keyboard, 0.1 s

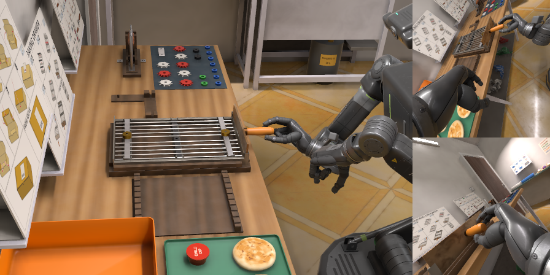R 236 926 1489, -99 1 -12, -11 -39 91, 27, tips 13 25 125, 25 68 126, 6 67 125, -9 41 58, -21 40 53. L 335 832 1107, 0 100 0, 73 0 -69, 21, tips 15 -21 124, 15 -72 126, 6 -44 74, -10 -40 66, -21 -39 60. Base. Camera 1803, 3 54 84, 100 -5 0

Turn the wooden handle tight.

R> i11 j1 z3 index -1 -1 0 ring 0 0 2 little 0 -1 2
